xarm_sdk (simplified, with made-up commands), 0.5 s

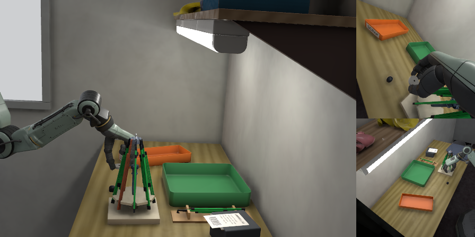R 383 448 130, 0 0 -100, -3 100 0, 28, tips 20 32 149, 31 79 150, 8 80 150, -14 52 68. Base. Camera 1639 -184 634, -80 56 -23, 56 83 6
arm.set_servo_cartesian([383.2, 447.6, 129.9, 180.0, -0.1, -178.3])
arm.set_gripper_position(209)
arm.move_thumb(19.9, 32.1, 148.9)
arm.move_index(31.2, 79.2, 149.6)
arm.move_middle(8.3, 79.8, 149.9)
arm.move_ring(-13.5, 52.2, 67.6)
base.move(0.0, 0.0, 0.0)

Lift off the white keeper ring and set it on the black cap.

arm.set_servo_cartesian([382.7, 447.2, 93.6, 180.0, -0.1, -178.3])
arm.set_gripper_position(100)
arm.move_thumb(19.9, 40.0, 147.5)
arm.move_index(30.4, 76.5, 149.3)
arm.move_middle(8.0, 75.4, 148.7)
arm.move_ring(-13.5, 52.3, 67.6)
base.move(0.1, 0.0, 0.0)
